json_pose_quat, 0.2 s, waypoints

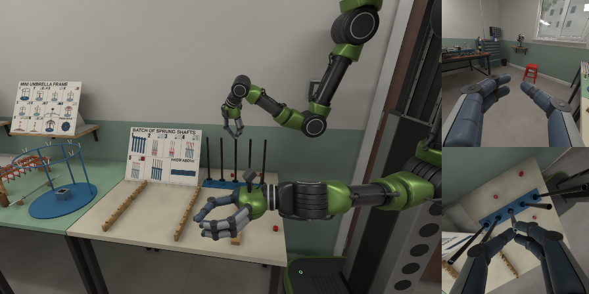R 510 -279 1010, -16 -4 -99, -83 55 11, 0, tips 0 -7 145, 12 9 147, -12 4 145. L 604 331 1045, 87 49 -8, 49 -87 -3, 16, tips 0 17 146, 12 -16 147, -12 -16 146. Base. Camera 562 679 1364, 1 -92 -40, -100 -1 -2
{"right": {"position": [0.510, -0.279, 1.010], "rotation": [0.078, 0.473, -0.878, -0.021], "gripper": 0.000, "thumb": [0.000, -0.007, 0.145], "index": [0.012, 0.009, 0.147], "middle": [-0.012, 0.004, 0.145]}, "left": {"position": [0.604, 0.331, 1.045], "rotation": [0.181, -0.714, -0.176, -0.653], "gripper": 0.016, "thumb": [0.000, 0.017, 0.146], "index": [0.012, -0.016, 0.147], "middle": [-0.012, -0.016, 0.146]}, "base": [0.000, 0.000, 0.000]}

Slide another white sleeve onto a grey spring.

{"right": {"position": [0.510, -0.280, 1.005], "rotation": [0.078, 0.473, -0.877, -0.022], "thumb": [0.000, -0.002, 0.143], "index": [0.012, 0.000, 0.143]}, "left": {"middle": [-0.012, -0.015, 0.146]}}
